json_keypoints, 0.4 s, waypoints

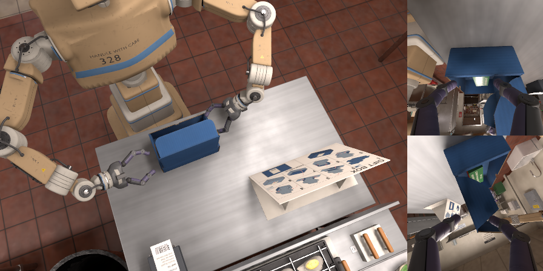R 476 -118 1024, 0 92 -39, -88 18 43, 54, tips 0 -36 146, 0 35 147. L 423 179 922, -9 -70 -71, 99 -13 0, 70, tips 0 44 146, 0 -43 147. Base. Camera 783 -83 2081, -27 17 -95, 50 87 1
{"right": {"points": [477.0, -228.4, 1070.6, 509.0, -124.6, 1007.7, 443.9, -111.3, 1039.7], "thumb": [0.0, -35.7, 145.6], "index": [0.0, 34.6, 146.8]}, "left": {"points": [433.9, 263.1, 1006.9, 467.5, 173.5, 921.8, 378.4, 184.8, 922.1], "thumb": [0.0, 43.6, 145.7], "index": [0.0, -42.8, 146.7]}, "base": [0.0, 0.0, 0.000]}

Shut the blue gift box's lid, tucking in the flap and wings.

{"right": {"points": [484.5, -234.1, 1069.2, 508.2, -119.2, 1024.5, 460.5, -111.3, 1079.8], "thumb": [0.0, -35.5, 145.6], "index": [0.0, 34.9, 146.6]}, "left": {"points": [433.2, 263.0, 1006.5, 466.7, 173.3, 921.3, 377.5, 184.5, 921.8], "thumb": [0.0, 43.5, 145.8], "index": [0.0, -42.0, 146.3]}}
